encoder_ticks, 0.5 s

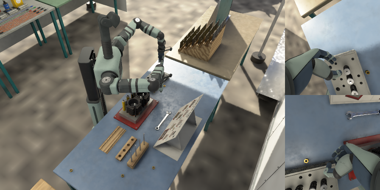R joints 96 8 77 95 66 -5 89, 437 69 94, 2 74 -67, -1 -67 -74, 13, tips 14 21 90, 14 58 92, 5 37 62, -8 34 55. L joints 122 60 43 98 63 -22 33, 447 324 114, -3 -75 -66, -3 -66 75, 31, tips 13 -17 105, 19 -62 106, 5 -61 105, -8 -34 56. Torso joints 723. Base. Camera 365 -1254 1428, -4 67 -74, 100 5 -1
3146,2138,2923,3124,2801,1987,3060,13,14,21,90,14,58,92,5,37,62,-8,34,55,3436,2732,2539,3161,2769,1794,2423,31,13,-17,105,19,-62,106,5,-61,105,-8,-34,56,723,0,0,2048

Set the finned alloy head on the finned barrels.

3146,2138,2923,3124,2801,1987,3060,13,14,21,90,15,57,92,5,36,61,-8,34,55,3436,2732,2539,3161,2769,1794,2423,80,13,11,103,18,-89,104,3,-89,105,-10,-87,103,723,0,0,2048
